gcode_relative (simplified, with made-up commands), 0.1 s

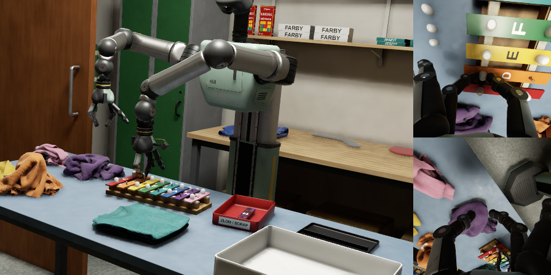R 448 -383 985, 0 0 -100, -90 43 0, 24, tips 0 -22 145, 23 102 129, 0 20 147, -23 102 129. L 526 -13 867, -5 -1 -100, 97 25 -5, 11, tips 0 17 145, 23 -93 137, 0 -12 147, -23 -95 135. Base. Camera 1764 1395 1380, -73 -66 -19, -68 73 8

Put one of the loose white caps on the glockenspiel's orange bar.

T2 G91 G1 X0.0 Y0.0 Z0.0 A0.0 B0.0 C0.0 S0.0
